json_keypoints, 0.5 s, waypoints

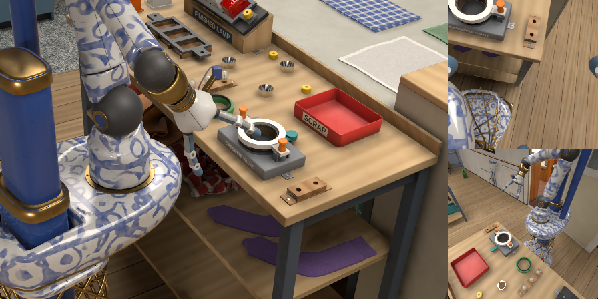R 151 -232 237, 61 -7 -79, -36 -91 -19, 142, tips 0 -82 147, 71 41 147, -71 41 147. Base. Camera -722 -1158 1099, 57 59 -57, 74 -67 5
{"arm": {"points": [77.8, -222.8, 331.5, 179.7, -157.5, 252.0, 121.6, -305.6, 221.0], "thumb": [0.0, -81.8, 146.7], "index": [70.7, 40.8, 146.7], "middle": [-70.7, 40.8, 146.7]}, "base": [0.0, 0.0, 0.000]}

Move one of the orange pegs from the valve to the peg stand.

{"arm": {"points": [208.4, -222.0, 296.6, 309.1, -183.1, 200.1, 188.0, -286.0, 168.3]}, "base": [-0.1, 0.0, 0.000]}
